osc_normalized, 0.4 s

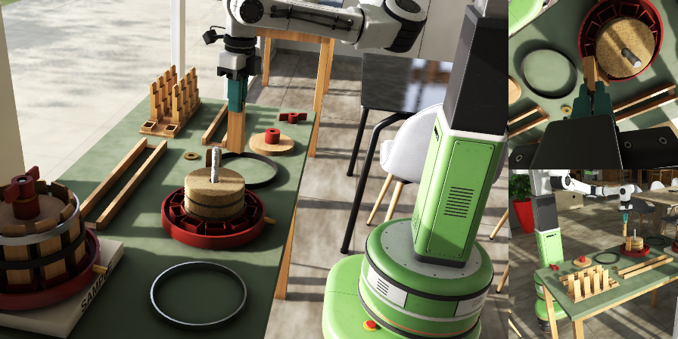R 503 409 259, 0 0 -100, 33 94 0, 8. Base. Camera 291 1507 692, 13 -88 -47, -98 -18 7

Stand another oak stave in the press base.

[0.002, 0.000, -0.459, 0.000, 0.000, 0.000, 1.00, 0.000, 0.000, 0.000]
